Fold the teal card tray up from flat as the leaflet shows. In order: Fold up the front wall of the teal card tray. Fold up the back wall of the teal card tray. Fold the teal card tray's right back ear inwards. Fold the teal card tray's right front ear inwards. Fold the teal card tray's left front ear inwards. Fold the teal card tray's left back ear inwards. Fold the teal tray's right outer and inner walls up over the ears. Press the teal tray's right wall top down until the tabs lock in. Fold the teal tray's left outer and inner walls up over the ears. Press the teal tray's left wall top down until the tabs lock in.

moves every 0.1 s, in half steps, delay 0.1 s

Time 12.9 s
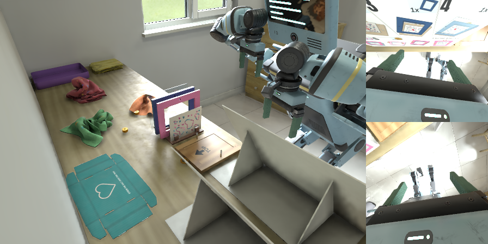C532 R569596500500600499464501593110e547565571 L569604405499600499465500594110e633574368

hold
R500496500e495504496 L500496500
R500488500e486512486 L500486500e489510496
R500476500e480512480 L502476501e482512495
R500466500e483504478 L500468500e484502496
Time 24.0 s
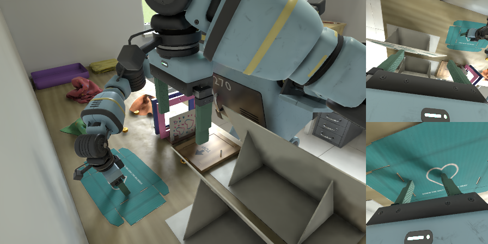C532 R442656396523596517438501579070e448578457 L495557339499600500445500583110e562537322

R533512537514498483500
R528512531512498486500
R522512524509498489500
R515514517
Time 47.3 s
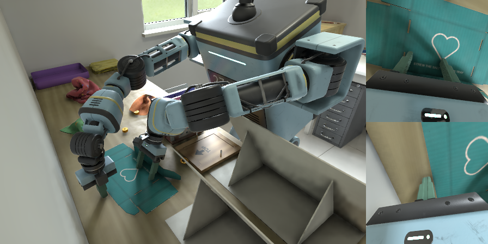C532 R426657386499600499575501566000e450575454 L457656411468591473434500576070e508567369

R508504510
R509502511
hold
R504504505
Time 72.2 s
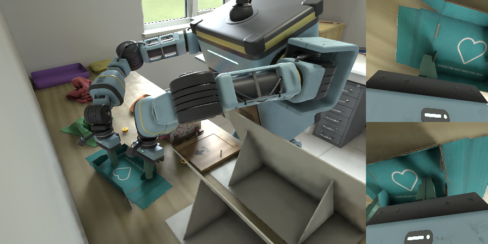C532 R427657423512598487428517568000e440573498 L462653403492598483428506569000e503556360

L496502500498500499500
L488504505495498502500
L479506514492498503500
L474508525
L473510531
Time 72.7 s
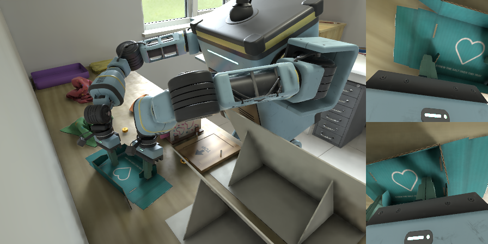C532 R427657423512598487428517568000e440573498 L459654406491597479427508568000e500557365

L481508538507502504500
L489510541515502505500
L495510529514502503500e500504500
L496508513509502500500
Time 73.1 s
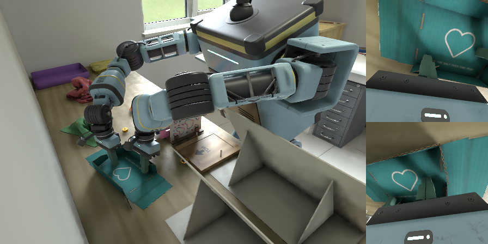C532 R427657423512598487428517568000e440573498 L457655413489598486428502569000e499559368

L488504492504500502500
L479500474499500502500
L473490455494500504500
L468480444489498504500
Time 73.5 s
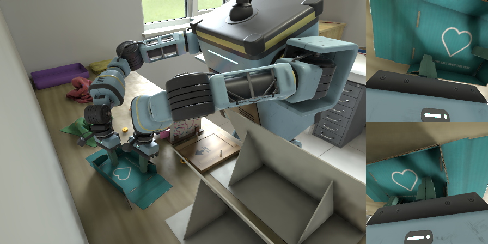C532 R427657423512598487428517568000e440573498 L455654411488598487428500570000e500558366

L467470437485498504500
L469464436481498502500
L469460431479496498500
L468464429478494496500
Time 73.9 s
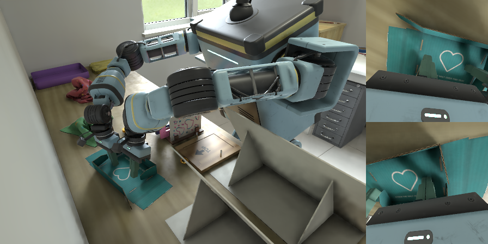C532 R427657423512598487428517568000e440573498 L448647398486596475427507568000e501553364

L464480429479494497500
L462498432481496497500
L468506444486496497500
L474504458490496497500e498528499
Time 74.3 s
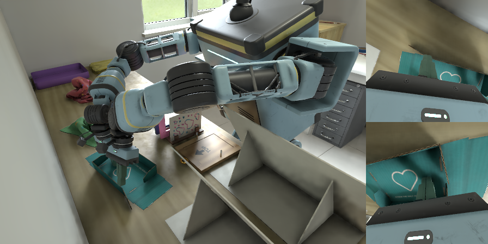C532 R427657423512598487428517568000e440573498 L440643382490591460424519562000e500554366

L485502477
L494504490
hold
hold
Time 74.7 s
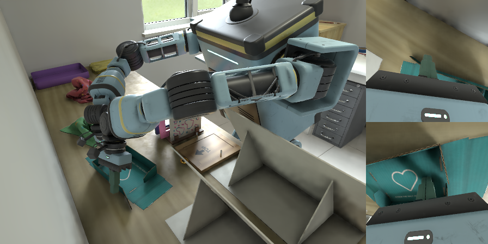C532 R427657423512598487428517568000e440573498 L439644379491590458424521561000e500557365

hold
L496502498
L493506492497500501500
L489514481493498501500
L494524477491498500500
L503532475492498498500e500534496
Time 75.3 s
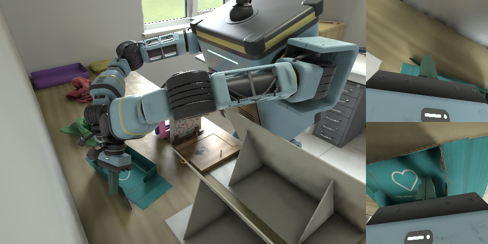C532 R427657423512598487428517568000e440573498 L438645376490589455423522560000e500559366

L516536477493496496500e507534486
L529534481e507520481
L544524502e509500478
L562516533505502498500
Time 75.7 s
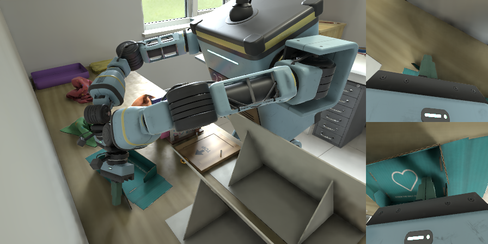C532 R427657423512598487428517568000e440573498 L443652372493587451422526557000e501563362

L560510559512504499500
L541508574516504499500
L512508575519504503500
L477508569519506507500
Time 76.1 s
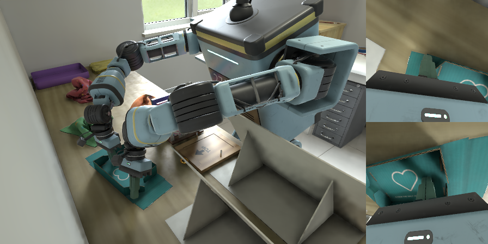C532 R427657423512598487428517568000e440573498 L454654386491591459424520562000e502562361

L454508553518508509500
L445508540517508511500
L447508521513506511500
L455506505509504509500
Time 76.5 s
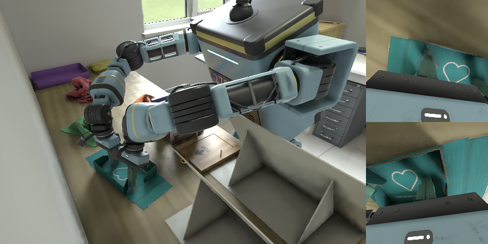C532 R427657423512598487428517568000e440573498 L445655396483594471426507567000e501565364

L468504497506502505500
L484502496503502504500
R503522499 L503500508502502501500
R504522497 L523496525504500497500
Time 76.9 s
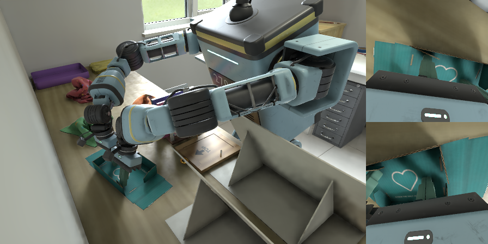C532 R427657423512598487428517568000e440573498 L440655397479595475428502569000e501566364

R511522496 L533494532504498496500
R520522492 L534496526504500496500
R530522488 L532498516504500496500
R541520485 L534500508504500496500
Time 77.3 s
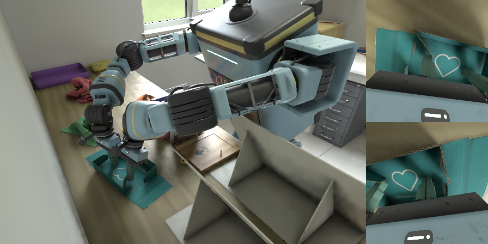C532 R428656423511599488428516568001e440573498 L447654403481596478427501569000e501564362

R543522486 L538500501505500498500
R542522487 L537500498505500498500
R538520487 L529500496
R531520491 L520500496e505490489
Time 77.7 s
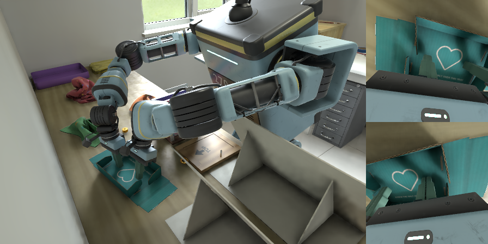C532 R433656420510599488428516568001e440572497 L455654403483597481427500569000e504563358

R525520495 L513502495503500499500e504492493
L505502498
hold
hold
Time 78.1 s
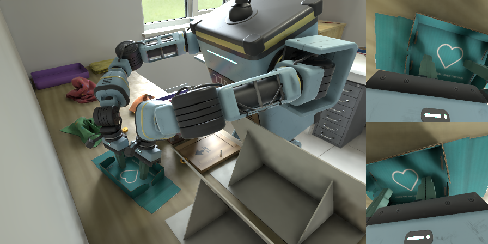C532 R435657420511599487428516568000e440572497 L457654403483597482427500569000e504562357

hold
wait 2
L502502501
hold
hold
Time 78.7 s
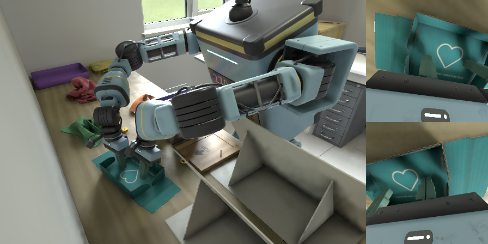C532 R435657420511599487428517568000e440573497 L457654403483597482427500569000e504562357

hold
R509504500
R504488502
R495468502
R487450503
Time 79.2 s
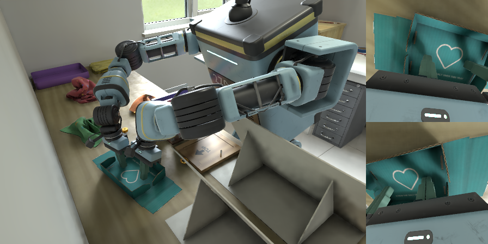C532 R435652420512598487428518568000e440571497 L457654403483597482427500569000e504562357

R486448506502500501500 L498500504496500503500
R480452513e496464509 L496502507494500504500
R471458523506500505500e496464512 L493502514490500506500
R458468535509500509500 L489502517487500509500
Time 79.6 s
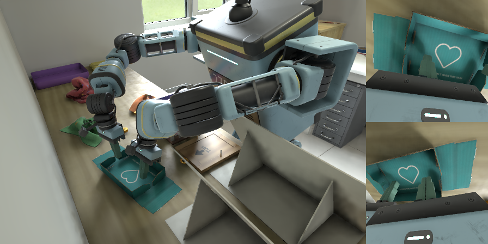C532 R430642424509599491428513568000e439564500 L456654405479595477427501569000e502562360

R448486546509500509500 L488502521486500511500
R438502552509502509500 L488502521487498509500
R438514554508500506500 L490502515489498508500
R441522551506500505500 L493504510493500505500
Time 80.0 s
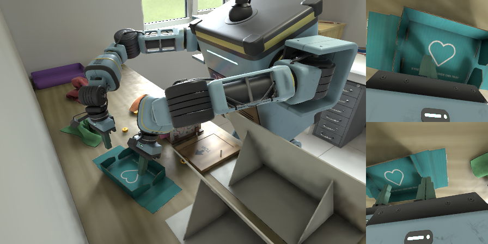C532 R418641433504600496428506569000e439562505 L454654408474591469427502568000e499562368

R445536549506500505500 L498508504496500503500
R452546543504500504500 L501512503
R464548531503500504500 L500518500
R480544519 L500522500
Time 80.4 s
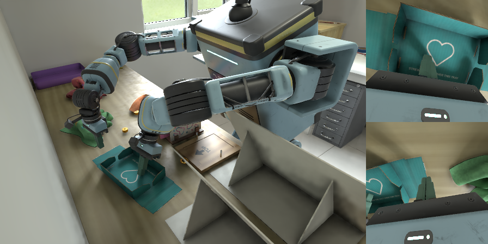C532 R408650442501600499428501569000e439567507 L454656409473590467427502568000e499564370

R492538507 L501522498
R497534501 L501526498
R498526499 L501528498
R496516500
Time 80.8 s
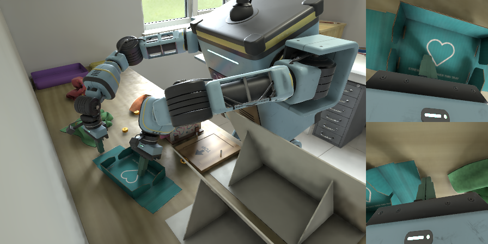C532 R407657443500600499428501569000e439571506 L454656409472590467427502568000e499564370

R496508498
hold
hold
R503504495e499492493
R510504489500498500500e499492493
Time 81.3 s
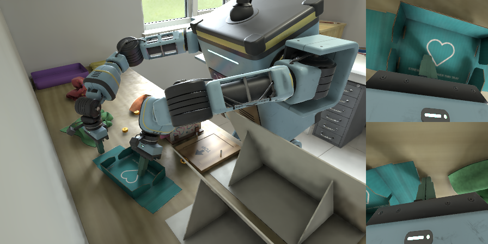C532 R407657443500600499428500569000e439571506 L454656409472590467427502568000e499564370

R514504485
R513502487
R510502489
R510498489
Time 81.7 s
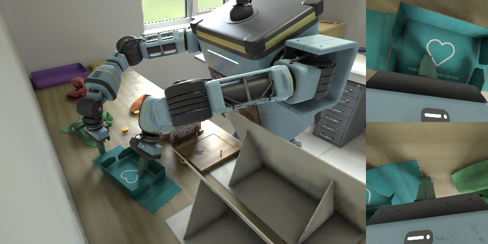C532 R408657442499600500427499569000e439570505 L454656409472590466427503568000e499564370

R510494489498498495500
R510488489495498491500
R510486489490500488500
R510484489487502485500
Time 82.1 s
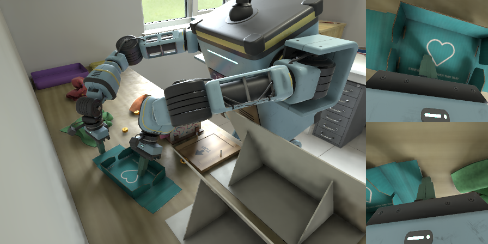C532 R409655442502600497427503569000e439569506 L454656409472590466427502568000e499564370

R511486487482506478500
R511488487478508473500
R513490487476508472500
R514490485478508473500
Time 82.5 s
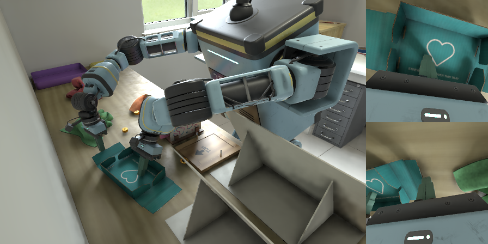C532 R410651441517597483433524570000e440572511 L454656409472590466427502568000e499564370

R515494483485508477500
R514498485492510485508
R508502488495508491500
R503508495498506495515
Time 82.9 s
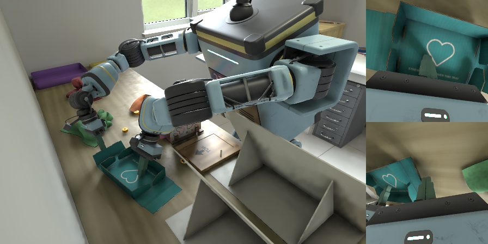C532 R413650438526593475440536571006e440575512 L454656409472590467427502568000e499564370

R500512496501504498500
R500514496502502501509
R500514496504500502500
R498512495504500504500
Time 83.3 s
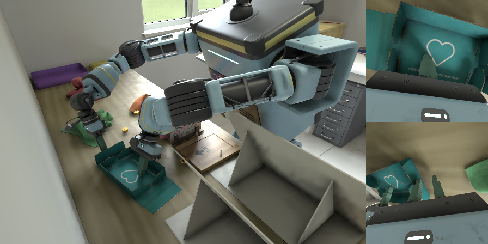C532 R413652438526593475442536573028e440576511 L454656409472590467427502568000e499564370

R497508496
hold
hold
hold
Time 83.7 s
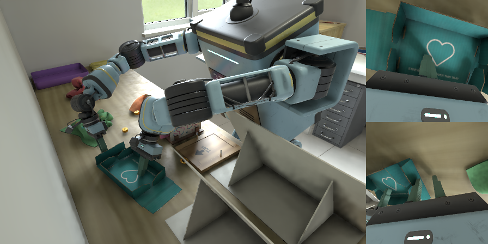C532 R413653438525594476442534574028e440576511 L454656409472590467427502568000e499564370

R500498496499500497500
R504490491496502494500
R509484487493504492500
R512482484492504489503
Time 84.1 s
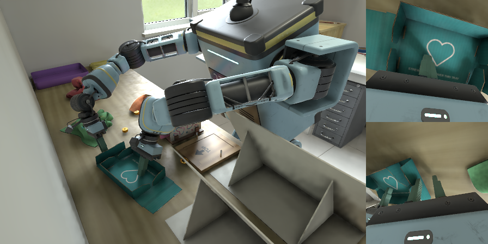C532 R414651437527593474443537574028e440575511 L454656409472590467427502568000e499564370

R516482481489502486500
R518484478487504482506
R520490477487504482500
R520498477487504482500
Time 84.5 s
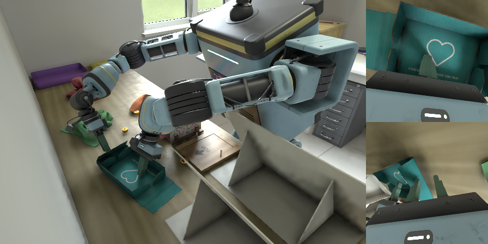C532 R418647433536587466450549571034e441577512 L454656409472590467427502568000e499564370

R520502477487502485500
R520502478490502488500
R517502479493500492500
R516502481
